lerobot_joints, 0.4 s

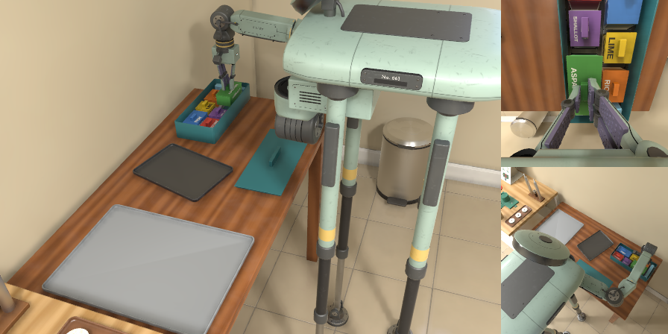R joints 93 100 -82 95 -79 97 -86, 603 -366 108, 0 0 -100, 100 0 0, 11. Torso joints 565. Base. Camera -110 1132 961, 32 -74 -60, -93 -36 -5
{"j1.pos": 92.6, "j2.pos": 100.5, "j3.pos": -82.1, "j4.pos": 94.9, "j5.pos": -78.9, "j6.pos": 97.0, "j7.pos": -86.0, "grip.pos": 9, "t1.pos": 564.8, "forward.pos": 0.0, "left.pos": 0.0, "turn_left.pos": 0.0}

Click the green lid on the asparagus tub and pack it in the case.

{"j1.pos": 92.7, "j2.pos": 97.3, "j3.pos": -85.6, "j4.pos": 96.4, "j5.pos": -82.0, "j6.pos": 94.1, "j7.pos": -85.5, "grip.pos": 0, "t1.pos": 564.9, "forward.pos": -0.1, "left.pos": 0.1, "turn_left.pos": 0.0}
